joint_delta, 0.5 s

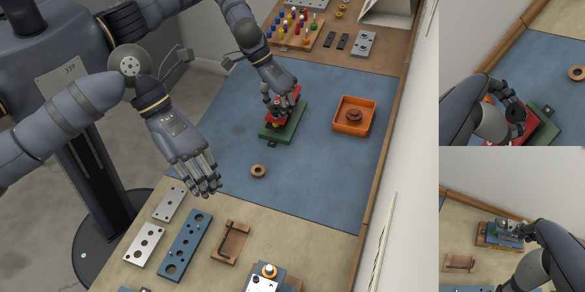R joints 103 10 -76 85 -115 97 -110, 573 38 312, 0 0 -100, 100 0 0, 96, tips 15 -12 123, 21 106 124, 4 106 125, -13 107 122, -28 104 102. L joints 114 97 -117 125 63 -58 40, 442 414 113, 1 0 -100, -100 -6 -1, 31, tips 16 -23 124, 24 -69 125, 6 -69 126, -10 -42 56, -22 -41 51. Torso joints 712. Camera 1002 -218 915, -54 40 -74, 68 73 -10

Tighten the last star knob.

R500500500501500500500500 L486507520447657555231485t497487497i499505499m500508498r499498499l500499500
